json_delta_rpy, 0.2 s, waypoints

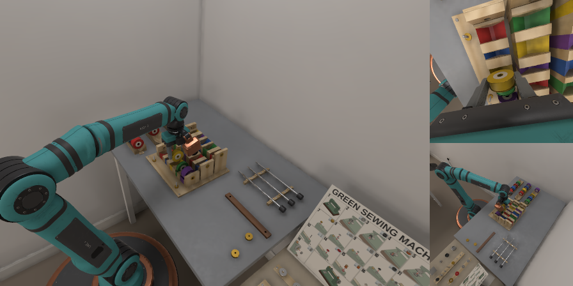R 348 267 92, 0 0 -100, 92 38 0, 55. Camera 246 -585 811, 24 76 -61, 96 -26 6

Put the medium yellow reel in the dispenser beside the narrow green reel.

{"arm": {"position": {"x": 0.0, "y": 0.7, "z": -7.9}, "grip": 0.41}}
